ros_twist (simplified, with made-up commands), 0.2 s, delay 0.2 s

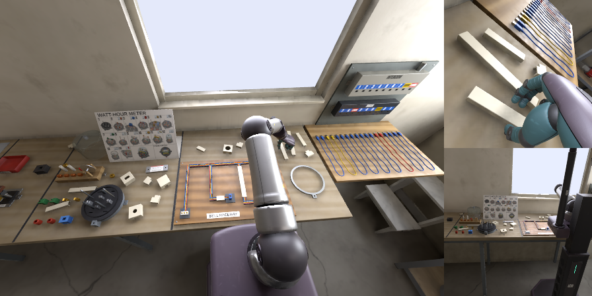R 643 -289 881, 0 0 -100, 0 -100 0, 35, tips 15 21 124, 23 72 125, 6 72 125, -10 40 66, -21 39 60. Base. Head -4 51. Camera 20 148 1673, 63 -4 -77, -7 -100 0

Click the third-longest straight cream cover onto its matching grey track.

twist: {linear: {x: -0.002, y: 0.000, z: -0.002}, angular: {x: 0.00, y: 0.00, z: 0.00}}
gripper: {position: 0.023}
thumb: {thumb_x: 0.000, thumb_y: 0.012, thumb_z: 0.000}
index: {index_x: 0.000, index_y: -0.013, index_z: 0.000}
middle: {middle_x: 0.000, middle_y: -0.014, middle_z: 0.000}
ring: {ring_x: 0.000, ring_y: 0.000, ring_z: 0.000}
little: {little_x: 0.000, little_y: 0.000, little_z: 0.000}
cmd_vel: {linear: {x: 0.000, y: 0.000}, angular: {z: 0.00}}
head: {pan: 0.00, tilt: 0.00}
